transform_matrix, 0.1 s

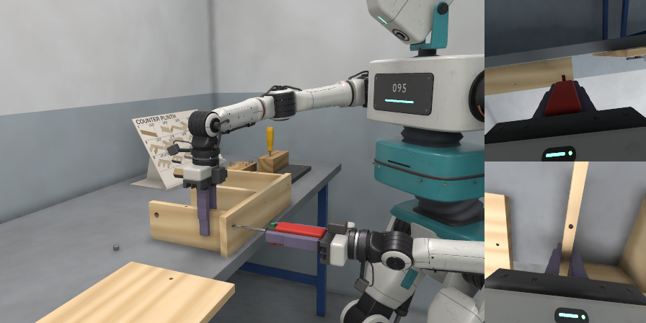R 626 -94 50, 2 0 -100, -72 -69 -1, 18. L 500 32 68, 71 -70 0, 70 71 -1, 42. Base. Camera 844 806 420, -32 -92 -21, -94 33 -3
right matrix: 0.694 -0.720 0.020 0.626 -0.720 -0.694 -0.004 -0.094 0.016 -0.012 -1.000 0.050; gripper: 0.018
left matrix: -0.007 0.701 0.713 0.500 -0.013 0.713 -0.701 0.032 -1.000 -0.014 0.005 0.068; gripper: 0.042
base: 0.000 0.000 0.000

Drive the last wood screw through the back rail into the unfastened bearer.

right matrix: 0.713 -0.701 0.001 0.615 -0.701 -0.713 -0.004 -0.079 0.004 0.002 -1.000 0.050; gripper: 0.000
left matrix: -0.001 0.701 0.713 0.508 0.008 0.713 -0.701 0.024 -1.000 0.005 -0.006 0.068; gripper: 0.032
